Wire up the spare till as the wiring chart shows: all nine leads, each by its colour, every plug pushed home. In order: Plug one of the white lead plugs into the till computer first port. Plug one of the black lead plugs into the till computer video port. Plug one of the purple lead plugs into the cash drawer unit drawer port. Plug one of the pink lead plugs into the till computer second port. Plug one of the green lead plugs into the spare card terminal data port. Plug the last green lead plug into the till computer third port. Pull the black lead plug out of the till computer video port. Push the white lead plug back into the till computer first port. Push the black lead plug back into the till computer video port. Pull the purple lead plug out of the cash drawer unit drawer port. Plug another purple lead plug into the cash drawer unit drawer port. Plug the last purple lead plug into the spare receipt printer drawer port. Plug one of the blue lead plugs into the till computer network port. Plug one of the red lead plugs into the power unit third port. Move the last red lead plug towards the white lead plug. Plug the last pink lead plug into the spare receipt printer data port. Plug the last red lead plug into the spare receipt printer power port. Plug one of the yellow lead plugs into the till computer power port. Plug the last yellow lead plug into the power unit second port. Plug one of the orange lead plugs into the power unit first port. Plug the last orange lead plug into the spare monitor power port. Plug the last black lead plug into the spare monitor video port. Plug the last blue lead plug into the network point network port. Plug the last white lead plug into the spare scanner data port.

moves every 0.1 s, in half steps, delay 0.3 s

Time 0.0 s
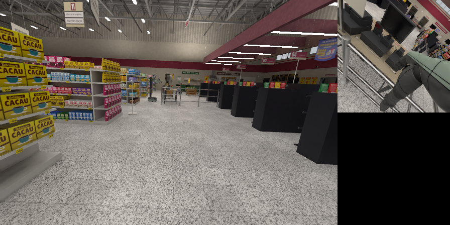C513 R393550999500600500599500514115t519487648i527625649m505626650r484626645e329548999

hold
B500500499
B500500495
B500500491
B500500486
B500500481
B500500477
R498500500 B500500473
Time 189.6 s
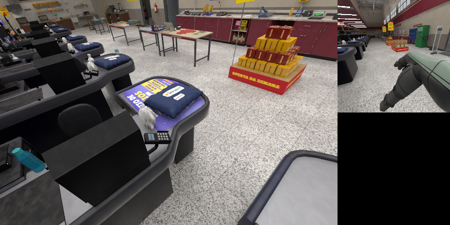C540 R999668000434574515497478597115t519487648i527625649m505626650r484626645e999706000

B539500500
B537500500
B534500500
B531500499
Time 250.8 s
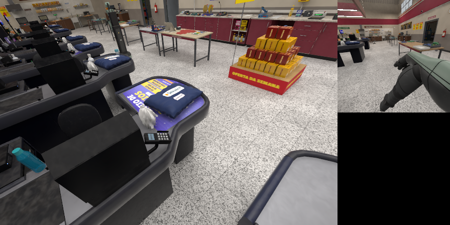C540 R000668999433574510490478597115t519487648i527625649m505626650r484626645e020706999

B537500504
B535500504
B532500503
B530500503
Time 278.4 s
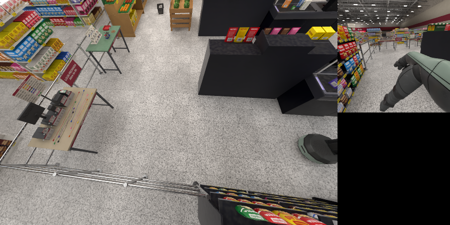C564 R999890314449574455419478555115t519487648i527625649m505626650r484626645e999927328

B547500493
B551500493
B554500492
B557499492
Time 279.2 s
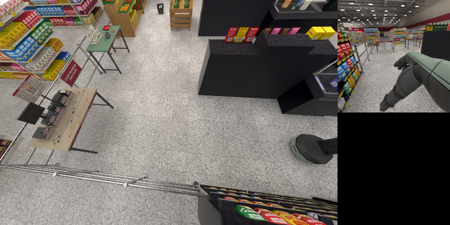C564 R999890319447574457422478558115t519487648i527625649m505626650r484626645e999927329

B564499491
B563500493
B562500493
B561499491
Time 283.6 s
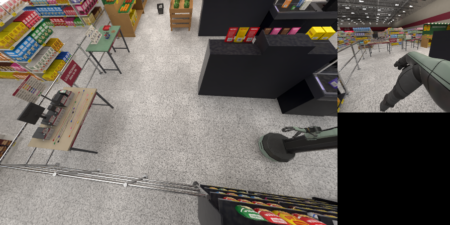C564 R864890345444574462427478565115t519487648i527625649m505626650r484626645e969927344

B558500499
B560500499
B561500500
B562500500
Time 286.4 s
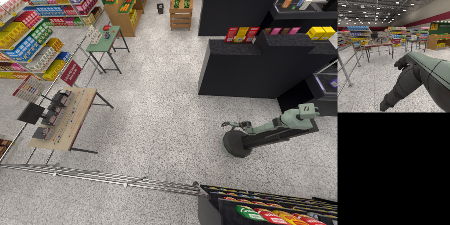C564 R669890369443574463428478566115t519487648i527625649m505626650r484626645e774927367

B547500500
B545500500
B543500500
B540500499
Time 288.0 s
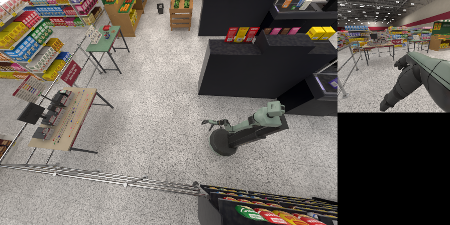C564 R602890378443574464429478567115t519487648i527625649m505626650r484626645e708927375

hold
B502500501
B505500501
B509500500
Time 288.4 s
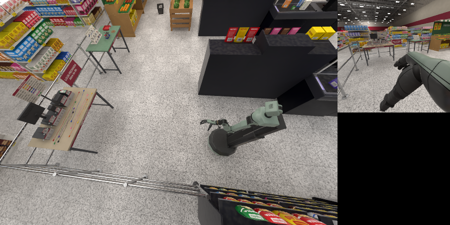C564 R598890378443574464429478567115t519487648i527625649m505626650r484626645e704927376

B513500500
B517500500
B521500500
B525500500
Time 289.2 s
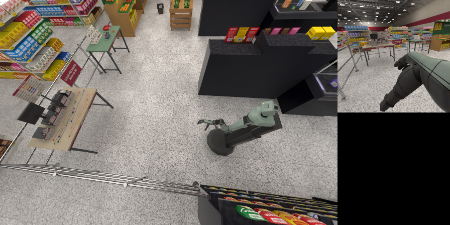C564 R587889379443574464429478566115t519487648i527625649m505626650r484626645e693927377

B542500499
B546500500
B549500500
B551500500
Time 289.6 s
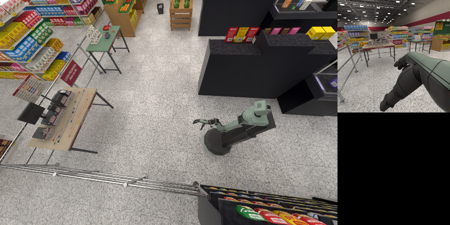C564 R571890382443574464429478567115t519487648i527625649m505626650r484626645e677927379

B553500500
B556500500
B558500500
B560500500
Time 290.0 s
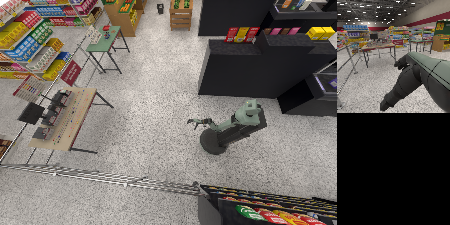C564 R550890384443574464429478567115t519487648i527625649m505626650r484626645e655927382

B561500500
B563500501
B564500501
B565500500
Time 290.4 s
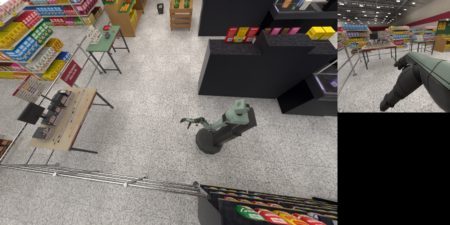C564 R524890388443574464429478567115t519487648i527625649m505626650r484626645e630927385

B565500500
B566500500
B566500500
B566500500
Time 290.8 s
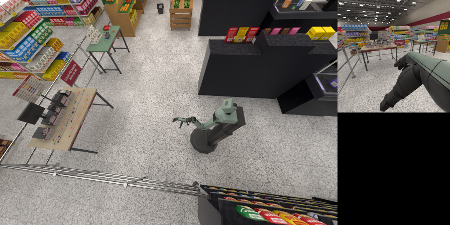C564 R496890391443574464429478566115t519487648i527625649m505626650r484626645e601927388

B565500500
B565500500
B564500500
B562500500
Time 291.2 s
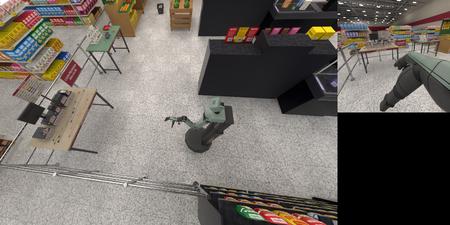C564 R466890395443574464429478566115t519487648i527625649m505626650r484626645e572927392

B561500500
B560500500
B558500500
B556500500
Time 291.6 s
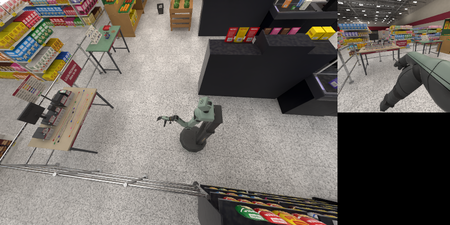C564 R438890398443574464429478566115t519487648i527625649m505626650r484626645e543927396

B554500500
B551500500
B548500500
B545500500
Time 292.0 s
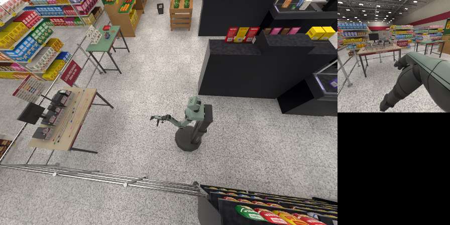C564 R412890401443574464429478566115t519487648i527625649m505626650r484626645e517927399

B542500501
B539500501
B536500500
B532500500
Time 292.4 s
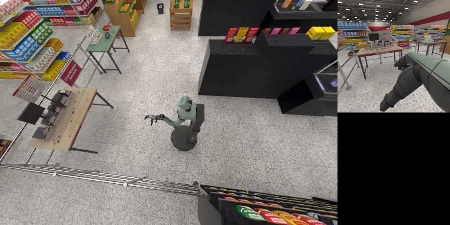C564 R390890404443574464429478566115t519487648i527625649m505626650r484626645e496927402

B528500500
B525500500
B521500500
B517500500
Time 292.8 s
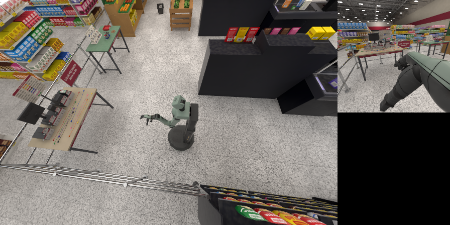C564 R374890406443574463429478566115t519487648i527625649m505626650r484626645e480927403

B513500500
B509500500
B505500500
hold
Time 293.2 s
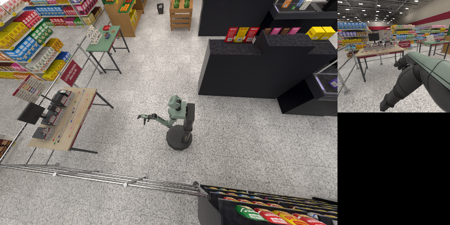C564 R364890407443574463429478566115t519487648i527625649m505626650r484626645e470927405

B503500500
B507500500
B511500500
B515500500
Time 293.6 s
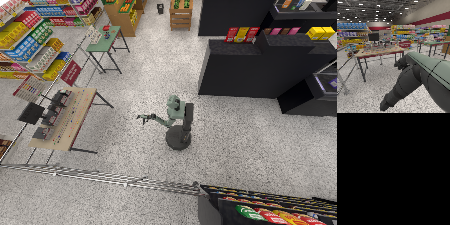C564 R362890407443574463429478566115t519487648i527625649m505626650r484626645e467927405

B519500500
B522500500
B526500500
B530500500
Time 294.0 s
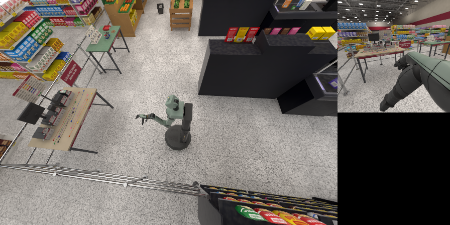C564 R357890408443574464429478566115t519487648i527625649m505626650r484626645e463927406

B534500500
B537500500
B540500500
B543500500
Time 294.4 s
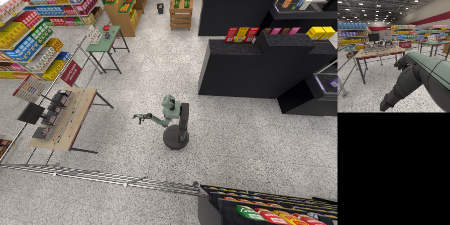C564 R346889409443574464429478566115t519487648i527625649m505626650r484626645e451927407

B546500500
B548500500
B551500500
B554500499
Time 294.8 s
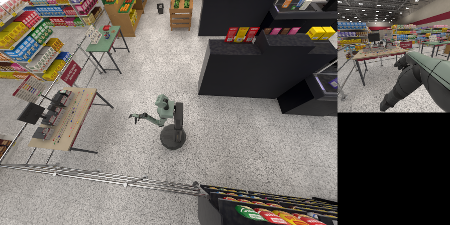C564 R329889411443574464429478566115t519487648i527625649m505626650r484626645e434927409

B556500499
B558500500
B560500500
B561500500
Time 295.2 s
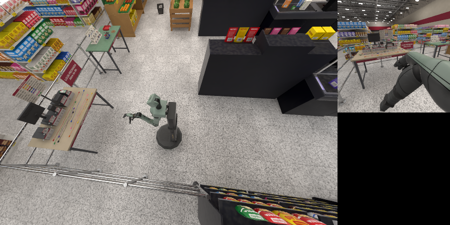C564 R306890414443574464429478566115t519487648i527625649m505626650r484626645e411927412

B562500500
B564500500
B565500500
B566500500
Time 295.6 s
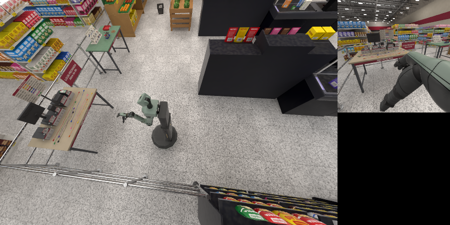C564 R279890418443574464429478566115t519487648i527625649m505626650r484626645e385927415

B566500500
B566500500
B566500500
B566500500
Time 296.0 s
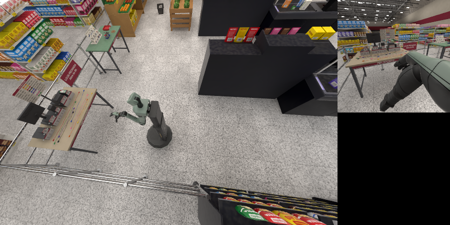C564 R250890421443574464429478566115t519487648i527625649m505626650r484626645e356927419

B565500500
B565500500
B563500499
B562500499
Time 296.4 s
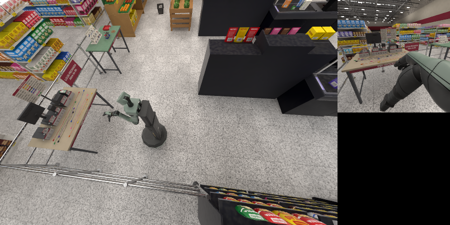C564 R221890425443574464429478566115t519487648i527625649m505626650r484626645e326927422

B561500500
B560500500
B558500500
B555500500
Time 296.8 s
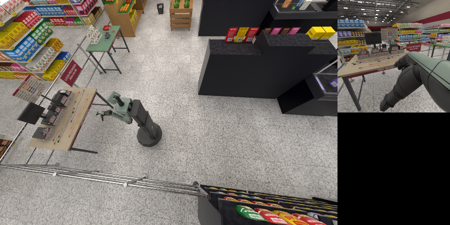C564 R192890429443574464429478567115t519487648i527625649m505626650r484626645e298927426

B553500500
B551500500
B548500500
B545500500
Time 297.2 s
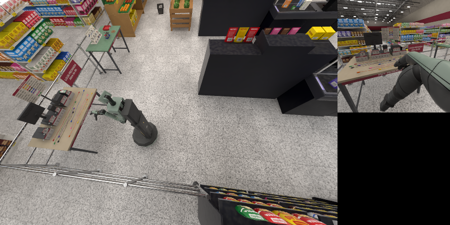C564 R166890432443574464429478567115t519487648i527625649m505626650r484626645e272927429

B543500500
B540500500
B536500500
B532500500
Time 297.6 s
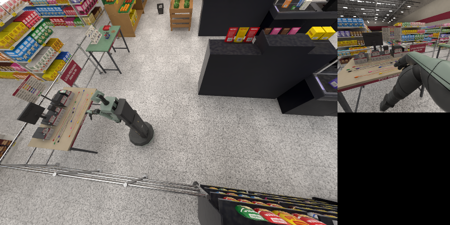C564 R145890435443574464429478567115t519487648i527625649m505626650r484626645e250927432

B529500500
B526500500
B522500500
B518500500
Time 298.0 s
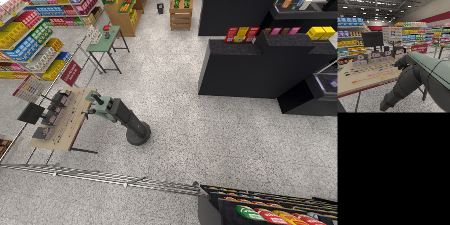C564 R128890437443574464429478567115t519487648i527625649m505626650r484626645e234927434

B514500500
B510500500
B507500500
hold
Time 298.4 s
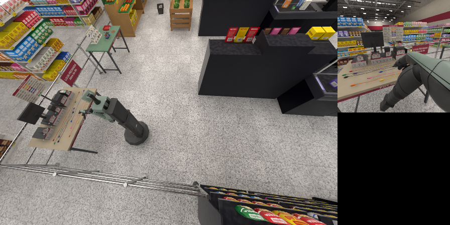C564 R118890438443574464429478567115t519487648i527625649m505626650r484626645e224927435

hold
hold
R470514481504502484500t500501500i500499500m500499500r500499500
R437528464510506471500t500504501i500495501m500495500r500495500
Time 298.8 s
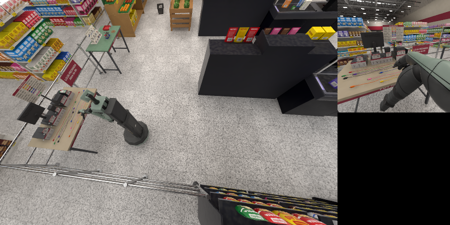C564 R115890438443574464429478567115t519487648i527625649m505626650r484626645e221927436

R422534456511506465500t500508501i500492501m500492500r500492500
R424534454511506465500t500510501i500491500m500490500r500490500
R428530457511506465500t500511500i500490500m500489500r500490500
R431530459511506465500t500510500i500490500m500489500r500489500
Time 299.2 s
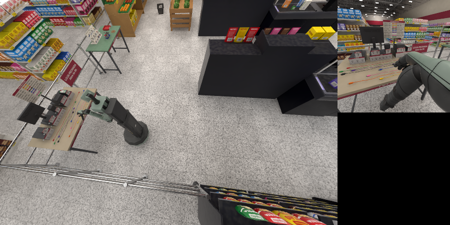C564 R109893435450581468428483567115t520489648i527623650m505624650r484624645e211925434

R433530461511506467500t500511500i500490500m500489500r500489500
R433530461509504469500t500511500i500490500m500489500r500489500
R439528464508504473500t500511500i500489500m500489500r500489500
R446526470508504477500t500510500i500490500m500489500r500490500
